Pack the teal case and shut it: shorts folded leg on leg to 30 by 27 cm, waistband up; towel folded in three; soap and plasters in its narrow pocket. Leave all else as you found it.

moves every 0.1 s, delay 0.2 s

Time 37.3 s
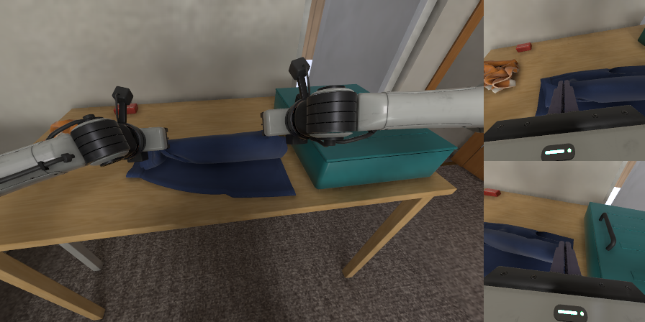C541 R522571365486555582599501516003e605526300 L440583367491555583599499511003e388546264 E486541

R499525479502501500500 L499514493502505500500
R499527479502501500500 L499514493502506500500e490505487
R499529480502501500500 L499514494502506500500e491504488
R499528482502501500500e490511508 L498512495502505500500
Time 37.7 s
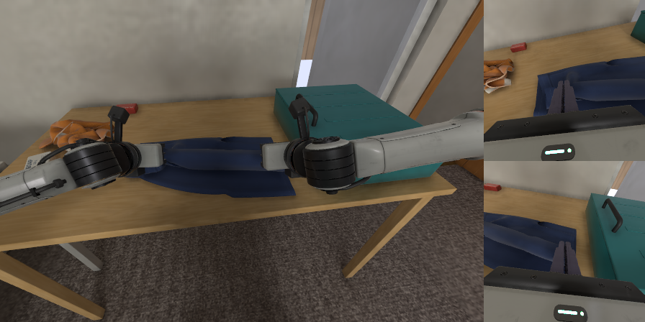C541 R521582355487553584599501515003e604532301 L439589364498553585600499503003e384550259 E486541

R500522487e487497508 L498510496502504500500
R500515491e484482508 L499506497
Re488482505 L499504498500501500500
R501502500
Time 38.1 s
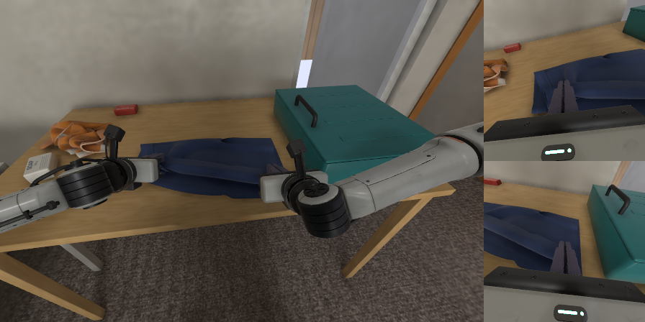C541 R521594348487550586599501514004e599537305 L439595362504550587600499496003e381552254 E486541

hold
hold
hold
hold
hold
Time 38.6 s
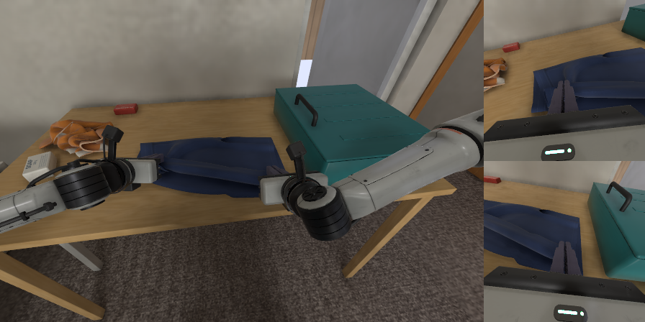C541 R521594348488551585599501514004e597531306 L439594362505550586600499495003e380552253 E486541

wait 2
R500491505 L499494505
R499480510 L499489510500499501500
R498471516 L499484513500498501500
R498468520 L499481516500497500500
R497466523 L499481518500497500500
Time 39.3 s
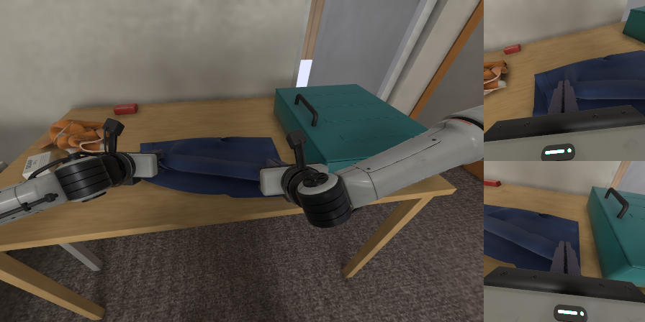C541 R520588351488551585599501514004e598528305 L439591364504550586600499496003e381551255 E486541

R497467524501500500500 L499481519501497500500
R497468525e500483495 L499482519501498500500
R497469526 L499483519500498500500
R496470527 L498484520500498500500
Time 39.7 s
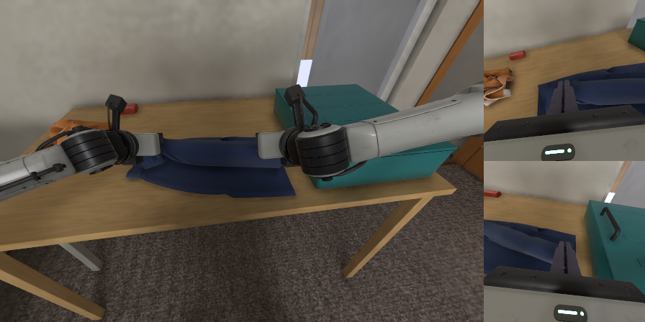C541 R519574361488550586599501514003e600521302 L438583372500550587600499500003e385548260 E486541

R496471529 L498484521501498500500e511489512
R496471530502499500500 L498484521502498501500
R496471531 L498484521
R495472532 L497486522501499500500
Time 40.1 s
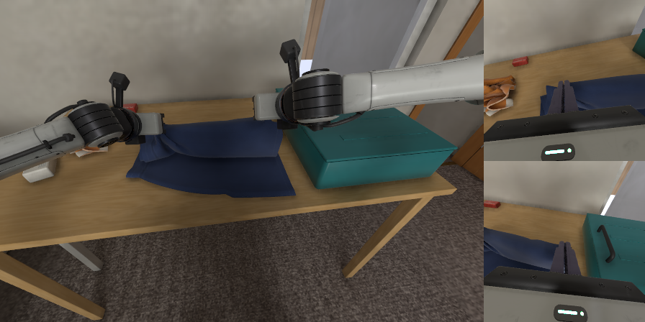C541 R518560374488550586599501514003e599515301 L438575382497549587600499503003e390544265 E486541

R494474533502499501500 L497487523502498500500
R495479534 L498489523502498500500
R496485536 L498491523501498500500
R495490537 L497494524501498500500
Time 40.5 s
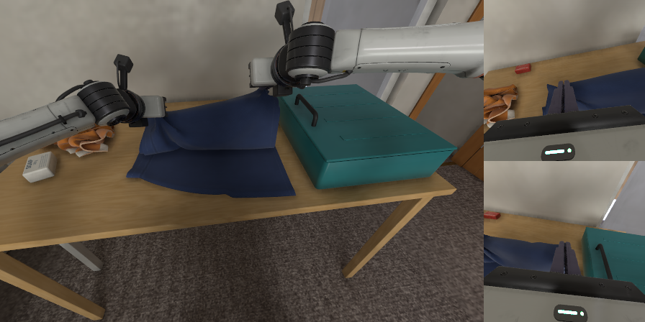C541 R516549389486548587599501515003e595512302 L437570392495548588600499506003e396541271 E486541

R494495537 L497496525
R495497539e478501509 L497497525501499500500
R495498538e476502509 L496497524500498500500
R496499530 L497498519
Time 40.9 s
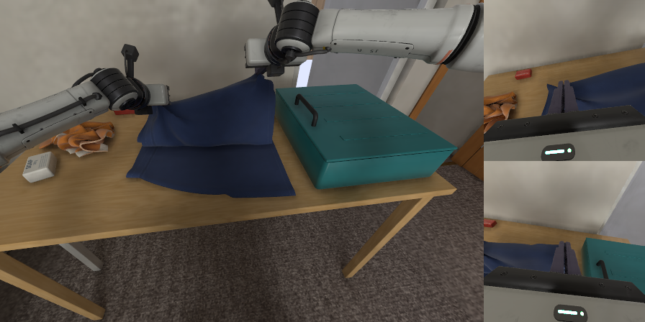C541 R513545405486548587599501515003e587512306 L435567403493547588600499508003e404540276 E486541

R497501520501500500500 L498499512
R499501510 L499499505
hold
hold
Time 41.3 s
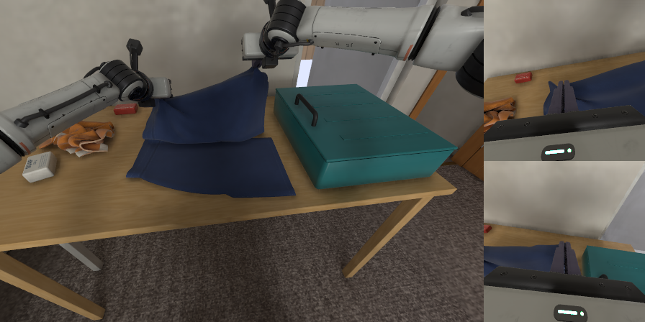C541 R512544417486548587599501515003e578513309 L434567410492547588600499510003e413539280 E486541

hold
hold
hold
L500501501
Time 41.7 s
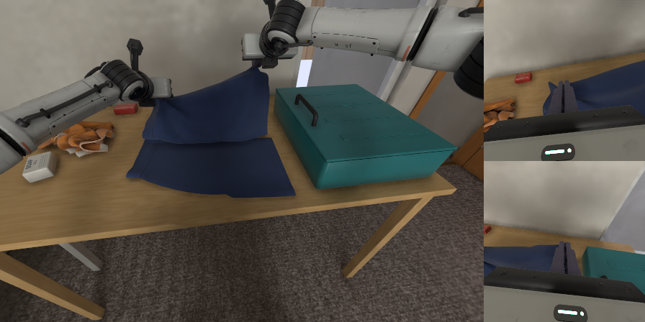C541 R512544417486547587599501515003e578513309 L434566410492547588600499510003e413539281 E486541

hold
hold
hold
hold
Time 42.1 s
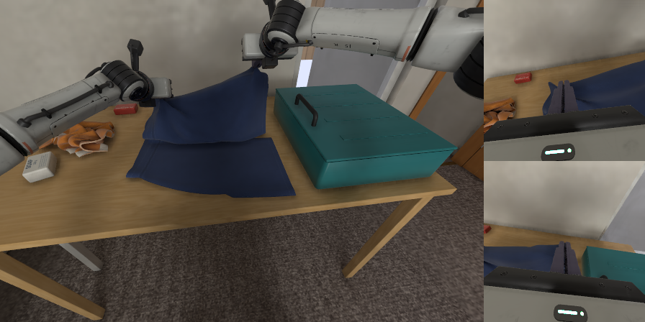C541 R512544417486547587599501515003e578513309 L434567410492547588600499510003e414539281 E486541

hold
hold
hold
hold
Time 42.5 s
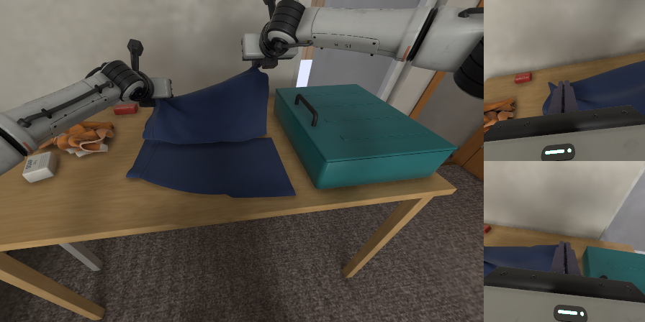C541 R512544417486547587599501515003e578513309 L434567410492547588600499510003e414539281 E486541

hold
hold
hold
hold
hold
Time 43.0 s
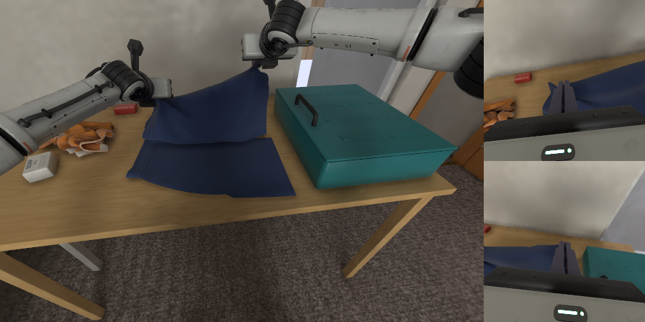C541 R512544417486547587599501515003e578513309 L434567410492547588600499510003e414539281 E486541

R499493502501500500500 L500492502501500500500
R499487504502500500500 L500485504
R499484505 L501482505502499501500e507490502
R500484506502500500500 L502483505e507488502
R499484506 L501483505502500500500e505491501
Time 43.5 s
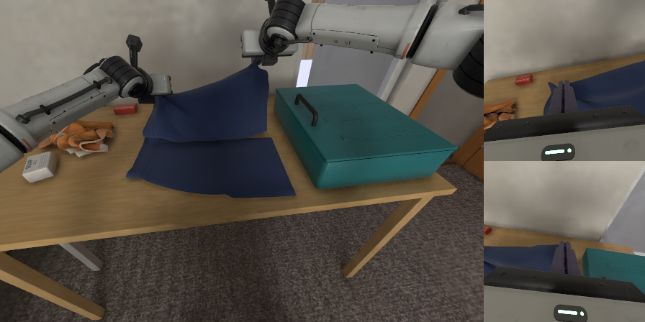C541 R512541418486546588599501515003e577512309 L434564411492547588600499510003e415538281 E486541

R499486505502500501500 L501484504
R499491503 L501490502
R500496501
hold
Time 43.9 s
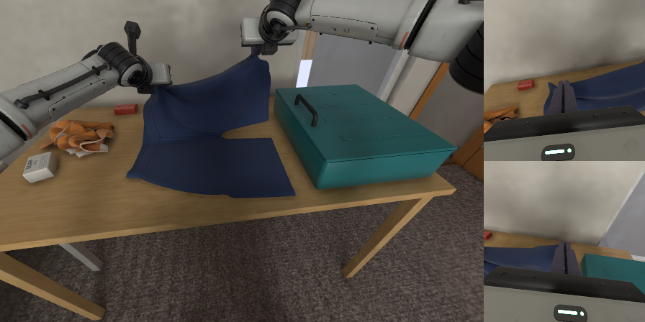C541 R511535421486544589599501515003e575511309 L435556413491544589599499510003e417534282 E486541

hold
hold
hold
hold
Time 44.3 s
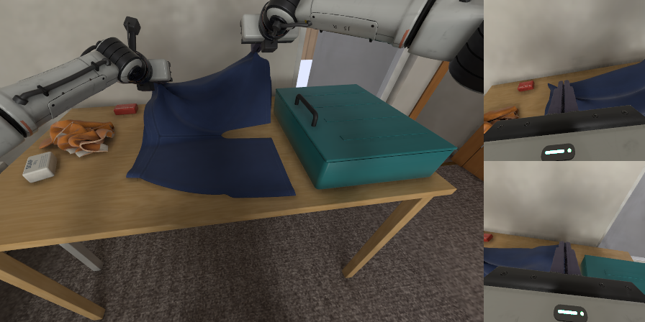C541 R511534421486544589599501515003e575511309 L435556413491544589599499510003e418533282 E486541

hold
hold
hold
hold
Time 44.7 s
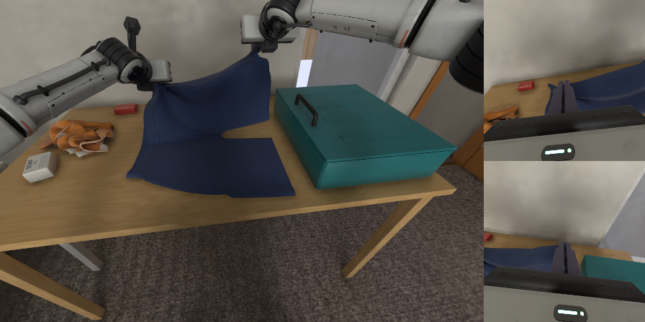C541 R511534421486544589599501515003e575511309 L435556413491544589599499510003e418533282 E486541

hold
hold
hold
hold
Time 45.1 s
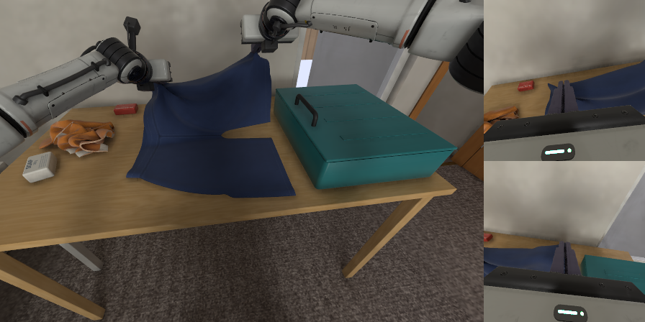C541 R511534421486544589599501515003e575511309 L435556413491544589599499510003e418533282 E486541

hold
hold
hold
hold
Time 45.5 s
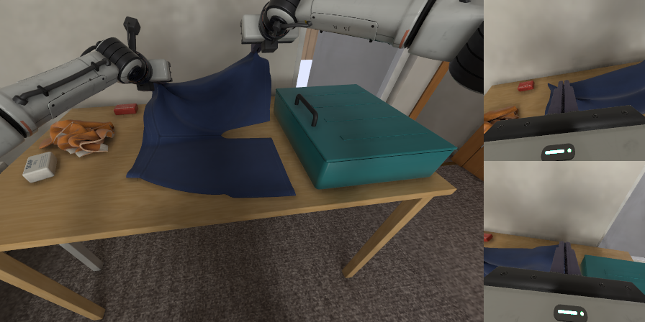C541 R511534421486544589599501515003e575511309 L435556413491544589599499510003e418533282 E486541

hold
hold
hold
hold
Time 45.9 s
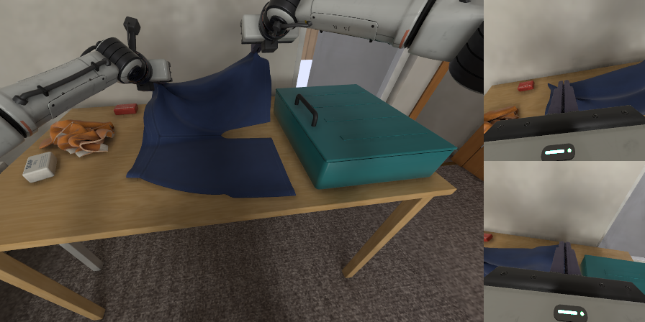C541 R511534421486544589599501515003e575511309 L435556413491544589599499510003e418533282 E486541

hold
hold
hold
hold
hold
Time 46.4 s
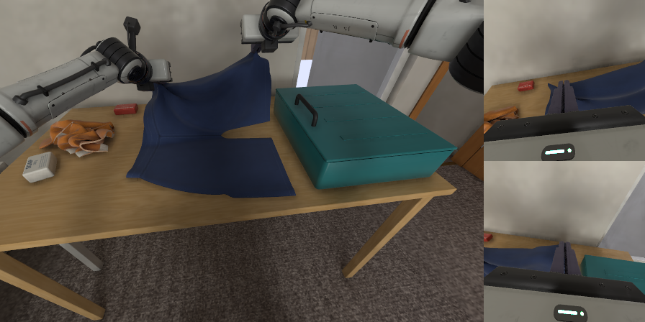C541 R511534421486544589599501515003e575511309 L435556413491544589599499510003e418533282 E486541

hold
hold
R501502490 L500501494501500500500
R503505479 L501504487
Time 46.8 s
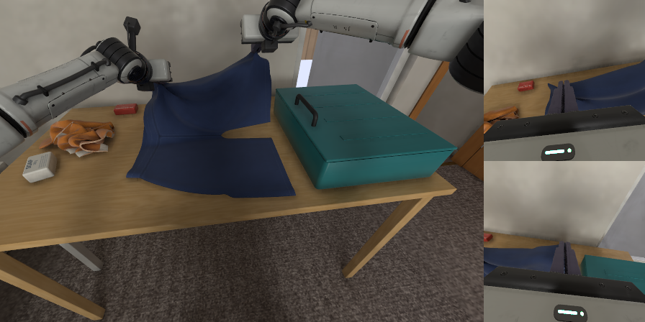C541 R511534421486544589599501515003e575511309 L435556413491544589599499510003e418533282 E486541

R504508472 L502507482502501501500
R505511468 L503508479502501501500
R505515467 L503510478502501500500
R504519469 L503510478502502500500
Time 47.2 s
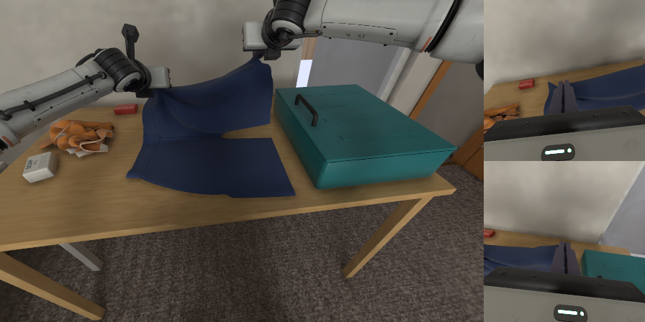C541 R512537411486543589599501515003e581510307 L436558407491542590600500509003e411535279 E486541

R504522471499500499500 L503513479502502500500
R504525472 L503514480503502500500
R503526472 L504515481503502500500e483510487
R503527473 L503515481503502500500
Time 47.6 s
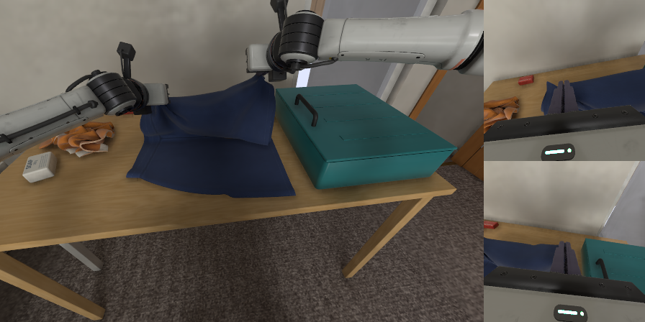C541 R514545398486544589599501516003e590512304 L437563398494539592600500507003e400540274 E486541

R504527473 L503515481502502500500
R504526473e506507498 L503516482502502500500
R503526474500501500500e505506499 L503516483503502500500
R503526474 L502517482503502500500
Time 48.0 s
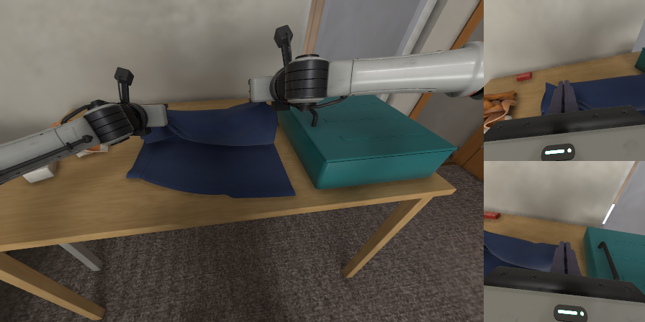C541 R516557385486544589599501516003e596516303 L438570389496535594600499504003e393545268 E486541

R503527475499501500500 L502517482502502500500
R503527475 L503517483502502500500
R503527475 L502518484502501500500
R503527476500501500500 L502517484503501500500e494511490
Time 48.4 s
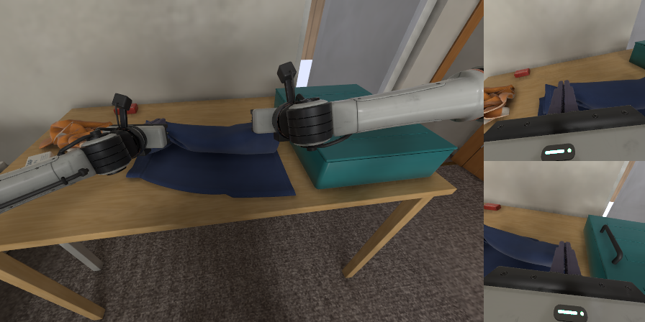C541 R517569374487544589599501515003e598520303 L439577381499531595600499501003e389552263 E486541

R502521482 L502513488502501500500e495507492
R501514489 L502509492501502500500
R500507494 L500504496
L500502499
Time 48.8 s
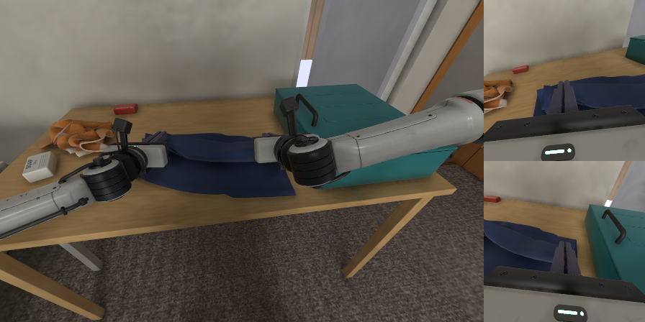C541 R518579365487544589599501514003e598525304 L440583375501528596600499499003e386557259 E486541

hold
hold
hold
hold
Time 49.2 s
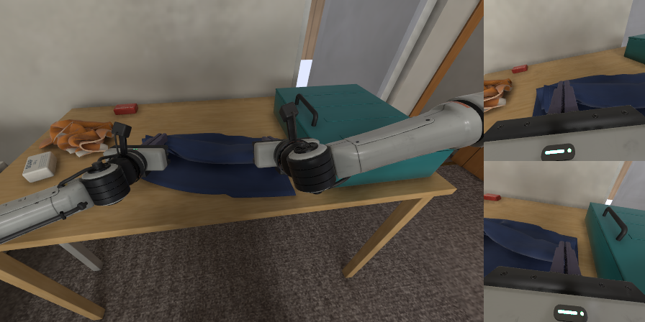C541 R518580364487544589599501514003e597526305 L440584374502528596600499499003e386558258 E486541

R501500501
hold
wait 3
R501504498 L499502499
R501508495 L498505497
